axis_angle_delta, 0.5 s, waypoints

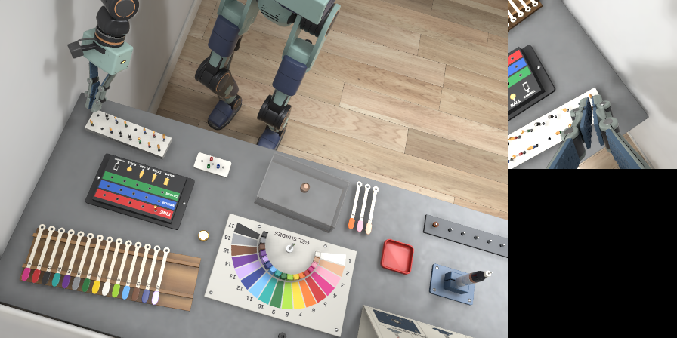R 589 -180 89, 50 -3 -87, -4 -100 1, 4. Base. Camera 942 356 1161, -37 -10 -92, -53 84 11

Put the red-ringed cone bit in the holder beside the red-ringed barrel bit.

position: 4.7 8.5 2.3; rotation: 0.00 0.04 1.00 7.2; gripper: 0.0
base: 0.0 0.0 0.0
